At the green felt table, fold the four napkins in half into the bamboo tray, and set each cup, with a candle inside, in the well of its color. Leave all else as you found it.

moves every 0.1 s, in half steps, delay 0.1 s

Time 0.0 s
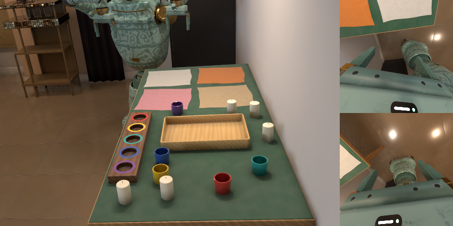C526 R400616751499600499409500541110e345565798 L503613750501600499409501540110e543547810

hold
L500500502 B500499501
B502498504
R500498502 B503495507
B505492511
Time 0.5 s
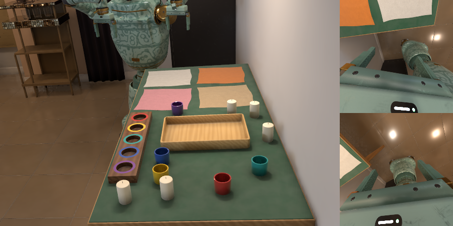C526 R400616750499600499409500540110e344565797 L503613750501600499408501540110e542547810

B506490515
B508488518
B509485522
B511483525
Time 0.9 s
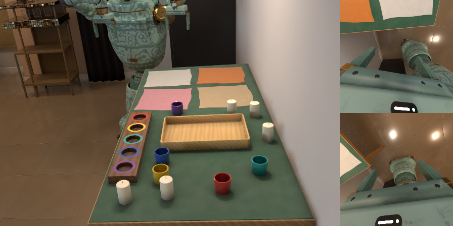C526 R400615748499600499407500536110e342565792 L503613752501600500406501535110e540547814

B513481528
L500498500 B514478532
B515476536
B517475538
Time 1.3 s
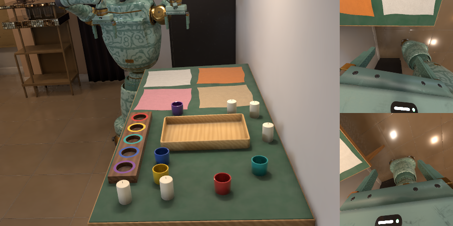C526 R400616742500600499404500527110e339565782 L502613756501600500404501526110e533547821

B518473541
B519470544
B521468547
B522467549
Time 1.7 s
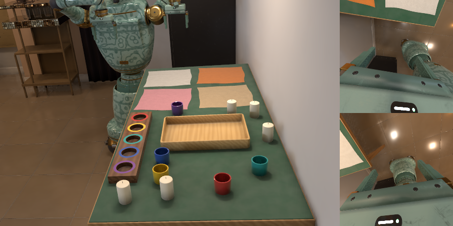C526 R402615735500600499401500514110e335565767 L501613762501600500401501514110e524547830

B523466551
B524464554
B526463556
B527462558
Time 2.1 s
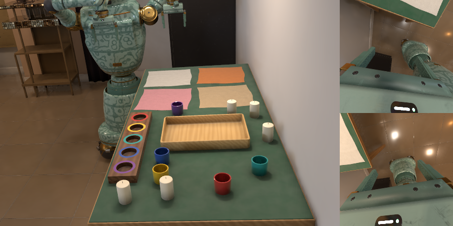C526 R404615726500600499400500498110e334565747 L498613768501600500400501497110e510547839

B527461560
B527459562
B528458563
B529458564
